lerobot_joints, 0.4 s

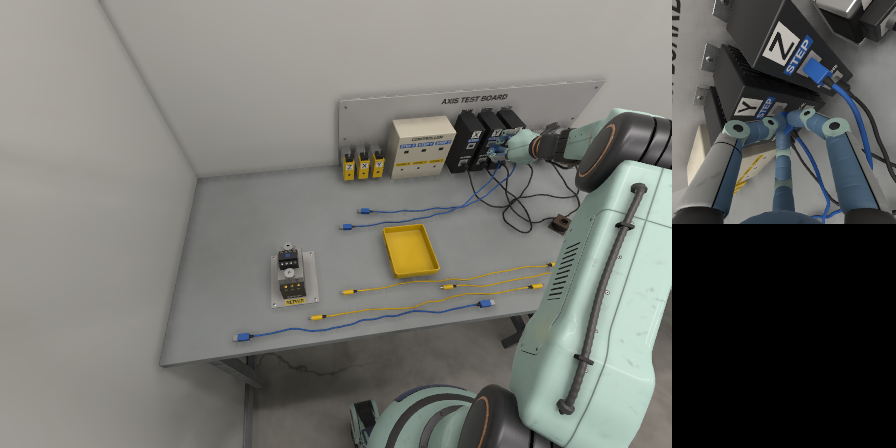R joints 40 54 68 77 37 78, 672 -391 977, 78 7 -62, -62 -5 -78, 6, tips 0 -6 144, 13 5 145, -12 6 145. Torso joints 299. Base. Head -8 54. Camera 43 200 1542, 58 -8 -81, -14 -99 0
{"j1.pos": 39.7, "j2.pos": 53.9, "j3.pos": 67.9, "j4.pos": 77.5, "j5.pos": 37.3, "j6.pos": 77.9, "grip.pos": 4, "thumb_x.pos": 0.0, "thumb_y.pos": -6.0, "thumb_z.pos": 144.2, "index_x.pos": 12.5, "index_y.pos": 5.4, "index_z.pos": 145.3, "middle_x.pos": -12.4, "middle_y.pos": 5.9, "middle_z.pos": 145.2, "t1.pos": 298.9, "forward.pos": 0.0, "left.pos": 0.0, "turn_left.pos": 0.0, "pan.pos": -8.0, "tilt.pos": 53.9}

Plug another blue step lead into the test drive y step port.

{"j1.pos": 39.4, "j2.pos": 54.4, "j3.pos": 66.8, "j4.pos": 76.8, "j5.pos": 37.2, "j6.pos": 78.9, "grip.pos": 0, "thumb_x.pos": 0.0, "thumb_y.pos": -3.5, "thumb_z.pos": 143.2, "index_x.pos": -10.0, "index_y.pos": 0.5, "index_z.pos": 131.9, "middle_x.pos": 10.5, "middle_y.pos": 1.6, "middle_z.pos": 131.5, "t1.pos": 298.9, "forward.pos": 0.1, "left.pos": 0.0, "turn_left.pos": 0.0, "pan.pos": -8.0, "tilt.pos": 53.9}
